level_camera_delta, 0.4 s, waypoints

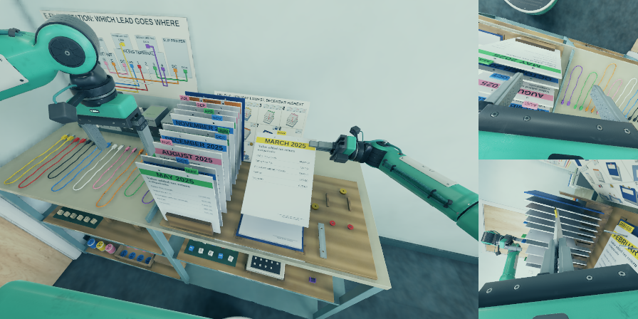R 253 451 526, -97 2 25, 12 91 40, 4. L -260 299 344, 0 100 0, -99 0 16, 110. Base. Camera 678, 0 70 71, 100 0 0

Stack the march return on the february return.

R502591502450501512496 L500500500 B500500500
